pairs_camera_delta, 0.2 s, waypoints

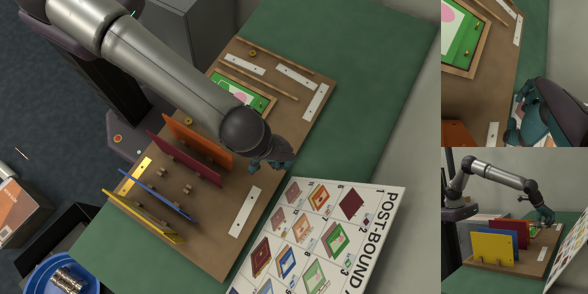R 110 48 616, -5 64 77, 83 -40 38, 19, tips 16 23 107, 17 71 107, 6 44 74, -10 40 66, -21 39 60. Base. Camera 702, -4 -34 -94

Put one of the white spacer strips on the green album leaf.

position x=-15 y=+49 z=-6 rotation rx=+11.5 ry=+15.5 rz=+22.7 thumb thumb_x=+0 thumb_y=+0 thumb_z=+0 index index_x=+0 index_y=+0 index_z=+0 middle middle_x=+0 middle_y=+0 middle_z=+0 ring ring_x=+0 ring_y=+0 ring_z=+0 little little_x=+0 little_y=+0 little_z=+0 | base forward=+0 left=+0 turn_left=+0.0
